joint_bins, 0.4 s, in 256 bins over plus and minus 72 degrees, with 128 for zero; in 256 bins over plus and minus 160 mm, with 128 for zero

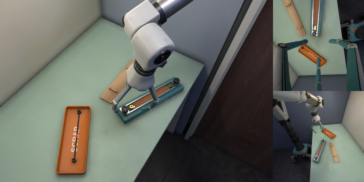R joints 111 50 -123 116 -96 63 115, 466 -175 191, 19 1 -98, -65 75 -12, 90, tips 0 -51 199, 44 25 200, -44 26 200. Torso joints 420. Base. Camera 250 208 881, 26 -51 -82, -86 -51 5

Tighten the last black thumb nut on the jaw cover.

128 128 128 128 128 128 128 131 128 128 128 128 128 128 128 128 128 128 128 128 128
